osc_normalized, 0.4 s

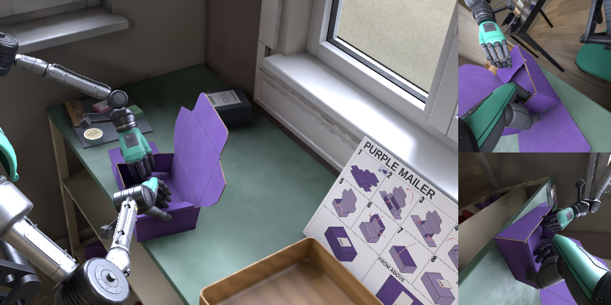R 475 -82 74, 64 -11 -76, 8 99 -8, 28, tips 17 28 124, 18 78 125, 4 64 124, -12 67 121, -27 69 109. L 504 131 21, 18 -4 -98, 22 98 0, 2, tips 14 -39 124, 20 -55 125, 2 -57 126, -12 -51 121, -27 -53 109. Base. Camera -31 -1057 1141, 45 64 -62, 83 -55 5

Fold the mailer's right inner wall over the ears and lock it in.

[0.000, 0.000, 0.000, 0.000, 0.000, 0.000, 0.72, -0.006, -0.024, 0.013, 0.001, 0.014, 0.002, -0.006, 0.007, 0.000, 0.000, 0.000, 0.000, 0.000, 0.000, 0.000, 0.000, 0.000, 0.000, 0.000, 0.000, 0.000, 0.34, 0.009, 0.111, 0.001, 0.006, -0.106, 0.006, 0.010, -0.088, 0.000, 0.000, -0.128, -0.001, -0.006, -0.100, 0.000, 0.000, 0.000, 0.000]
